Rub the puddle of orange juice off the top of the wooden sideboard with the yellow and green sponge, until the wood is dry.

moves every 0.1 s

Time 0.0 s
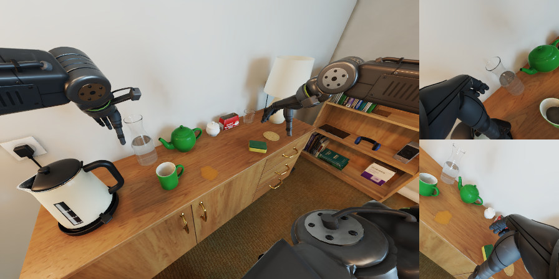C537 R555565350500600500444500583081t513490603i518589604m503590605r489590602l476588586e611525270 L434561335500600500556500417080t513510603i518411604m503410605r489410602l476412586e412512247

R500499499 L500499498
R501500501500501500500
R507504511500505502500e503509508
R517513527499512505500e506522519
R527527547498520507500e509538531
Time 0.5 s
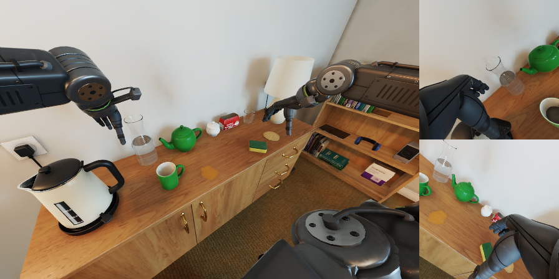C537 R558567357496600499451499587081t513490603i518589604m503590605r489590602l476588586e612528273 L434561335500600500556500417080t513510603i518411604m503410605r489410602l476412586e412512247

R533543564497528508500e505549546
R532560575495533506500e498555556
R525571580495535502500e487557565 L499500499
R514575577496534497500e476552568
R504568571499531492500
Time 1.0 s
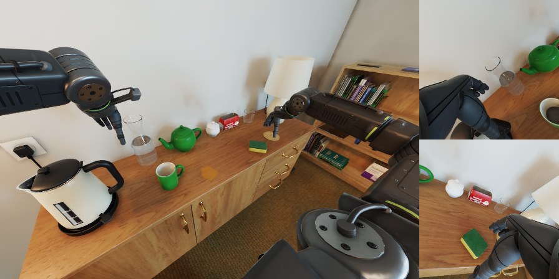C537 R569595389489599494497505600081t513490603i518589604m503590605r490590602l476588586e609551297 L433561334500600500556500417080t513510603i518411604m503410605r489410602l476412586e412512246

R496554559502526490500
R493537546504520489500e467522543
R494521530504513491500e476513529
R496509515e486506516
R498503505e495503507
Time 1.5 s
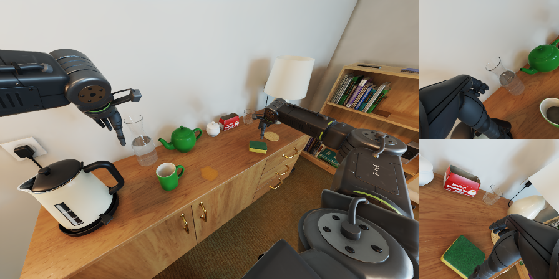C537 R567608405499600499520502598081t513490603i518589604m503590605r490590602l476588586e597561314 L434562334500600500556500417080t513510603i518411604m503410605r489410602l476412586e412512246

R499500500502501499500e498501502
hold
hold
R499520499t500501501i500499501m500498500r500498500l500499501
R499540499t500504501i500498501m500499500r500497500l500498501
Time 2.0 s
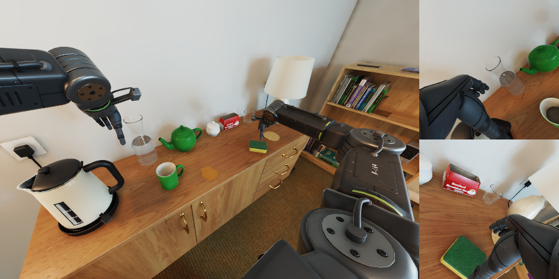C537 R567612405500600500521500598081t513490603i518588605m503589605r490589602l476587586e596561314 L434562334500600500556500417080t513510603i518411604m503410605r489410602l476412586e412512246

R499551498500500499500t500516503i500492502m500496500r500497500
R500549498t500501500i500499500m500498500
R500538498t500498500m500498500
R499527498l500499500
R500515498i500501500
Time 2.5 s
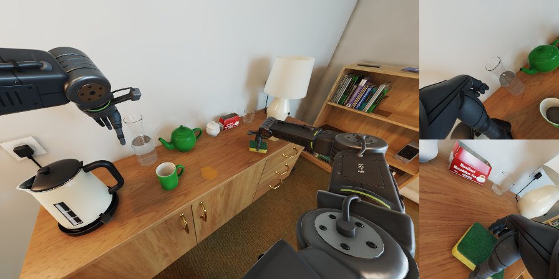C537 R567630405501600500521500598081t513493604i518586605m503586605r490587602l477585587e594565316 L434562334500600500556500417080t513510603i518411604m503410605r489410602l476412586e412512246

Rl500499501
hold
hold
Rl500501500
hold
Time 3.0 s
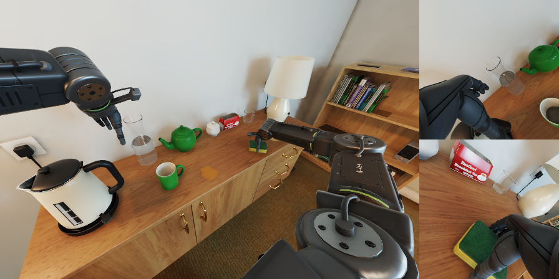C537 R567631405501600500521500598081t513493604i518586605m503586605r490587602l476585588e594565316 L434562334500600500556500417080t513510603i518411604m503410605r489410602l476412586e412512246

hold
R499498499
R499497498
hold
hold
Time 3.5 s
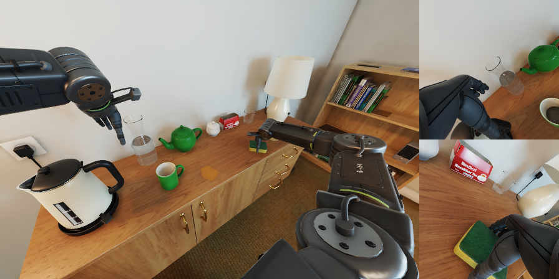C537 R567631405501600500521500598081t513493604i518586605m503586605r490587602l477585588e594565316 L434562334500600500556500417080t513510603i518411604m503410605r489410602l476412586e412512246

hold
Rt500504500i500498500m500497500r500497500l500497501
Rt500509500i500493500m500492500r500492500l500493503
Rt500512500i500489500m500488500r500488500l500489504
Rt500511500i500489500m500488500r500488500l500488502
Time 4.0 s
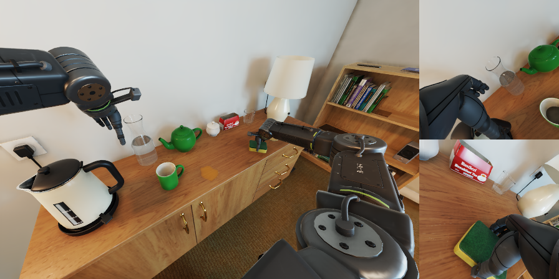C537 R567631405501600500521500598062t513502605i518577606m503577605r490577602l477573592e594565316 L434562334500600500556500417080t513510603i518411604m503410605r489410602l476412586e412512246

Rt500512500i500489500m500488500r500488500l500495500
Rt500506500i500490500m500495500r500495500
Rt499506500i500496500m500495500r500495500l500499499
Rt499500500i500496500m500495500r500496500
Rt500505500i500499500m500499500r500495500l500497500
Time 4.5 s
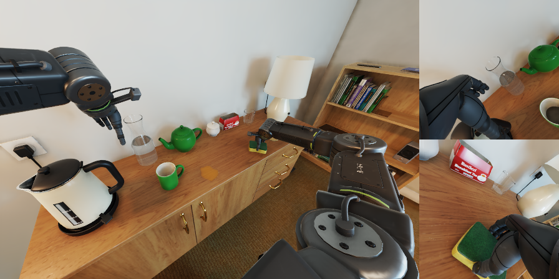C537 R567631405501600500521500598053t513504604i518570606m503569606r490569602l477568591e594565316 L434562334500600500556500417080t513510603i518411604m503410605r489410602l476412586e412512246

Rt500513499i500495499m500498499
Rt501521498i500492499m500497499
Rt501521498i500490499m500495499r500497500l500499500
R499497499t500519497i500490499m500493499r500494500l500497500
R498487499t500517497i500490499m500493499r500493500l500495500
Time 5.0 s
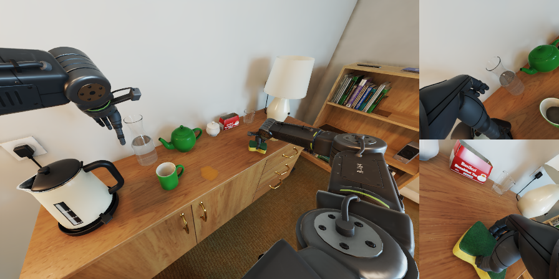C537 R567630405501600500521500598037t514516604i517565605m503566605r489566603l477565592e594565316 L434562334500600500556500417080t513510603i518411604m503410605r489410602l476412586e412512246

R494475497t500512498i500492499r500493500l500495500
R480467492500497500500t500507499i500494499m500496500r500493499l500495500
R464468487500493500500t499505500i500496500
R450477483500489500500t499503500
R442489480500487500500t499504500i500497500l500499500
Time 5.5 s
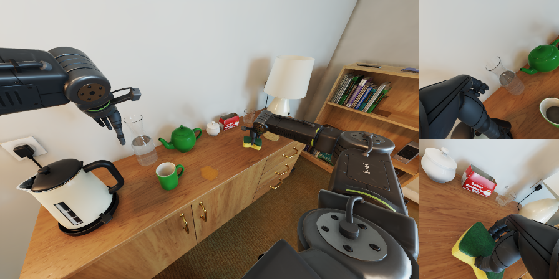C537 R554619401501600500512500599038t514513605i517564605m503563605r489561602l477560592e595563316 L434561334500600500556500417080t513510603i518411604m503410605r489410602l476412586e412512246

R438496479500486501500t499504499r500496500e490501510
R438499478500486501500i500498499m500499500
R437499478500486501500t499505499
R437499478500486500500i500498500
R437500478499486500500t499506500
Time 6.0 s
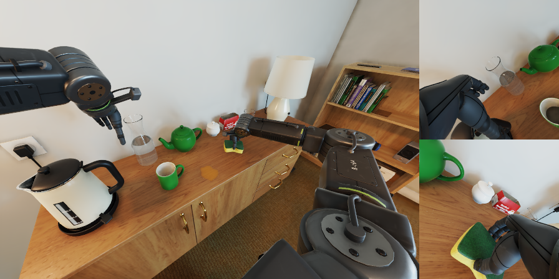C537 R527619392500600501491499600042t513509604i517565605m503563605r489560603l477559592e589564320 L434561334500600500556500417080t513510603i518411604m503410605r489410602l476412586e412512246

R438501477499485500500
R442505472500485501500
R447510467500486501500
R458514465500488501500t500507500
R470515468500490501500i500498500e490506505
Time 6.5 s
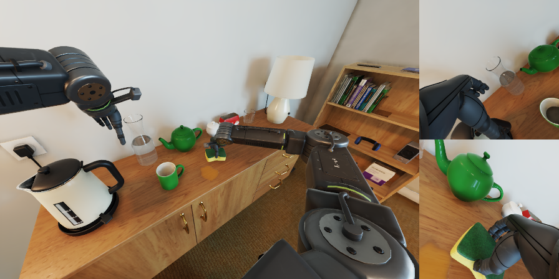C537 R504623379500600500471500596044t513508605i517565606m503563605r489560603l477559592e581568326 L434561334500600500556500417080t513510603i518411604m503410605r489410602l476412586e413512246

R484511479e494502503
R493504489
R498500496500499500500t499508500i500497500
Rt499509499
Rt499511499i500495499m500498500
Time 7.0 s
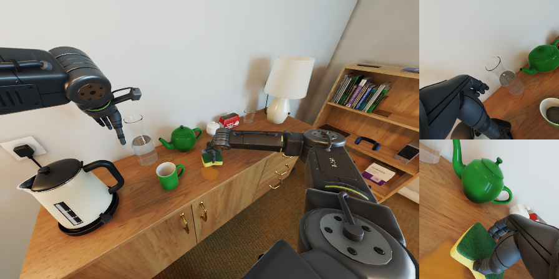C537 R501625375500600500467500594043t514508605i517565606m503563605r489560603l477559592e580569326 L434561334500600500556500417080t513510603i518411604m503410605r489410602l476412586e412512246

R500500498t500514499i500494499m500497500
R498507496t499511499i500495499
R495515492499500500500t499509499m500498499
R494520490t499507500i500497500
R496519489t499506500i500498500m500499500
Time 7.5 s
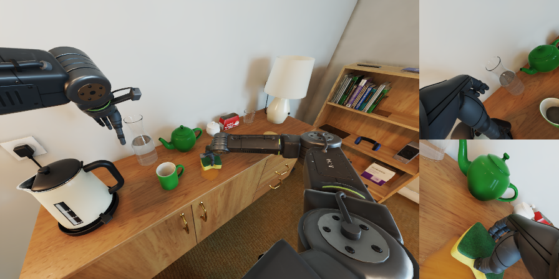C537 R500630373500600500467500594041t514510605i517564606m503563605r489560603l477559592e579570326 L434561334500600500556500417080t513510603i518411604m503410605r489410602l476412586e413512246

R505512481
R514506471t499506499
R518503461m500499500r501498499
R515502456i500497500
R506502456t499505500
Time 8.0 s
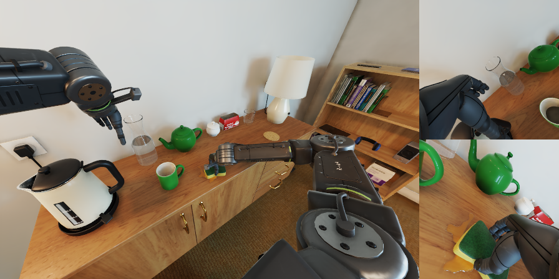C537 R505632360500600500467500594042t513510604i517566606m503564606r490561603l477560592e585570323 L434561334500600500556500417080t513510603i518411604m503410605r489410602l476412586e412512246

R497502460r500499500
R485502471
R476501484
R471501503e472507516
R471501519
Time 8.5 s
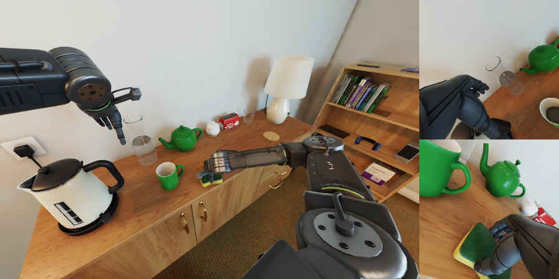C537 R497632353500600500467500594044t512507605i517564606m503564606r489562603l477560592e581573325 L434561334500600500556500417080t513510603i518411604m503410605r489410602l476412586e412512247

R475501533
R481500540t501512499i500496499m501498499r500498499
R490500542t501515499i500495499m501497499r500498499
R500501540t501516499
R512500531t500514499m500498500
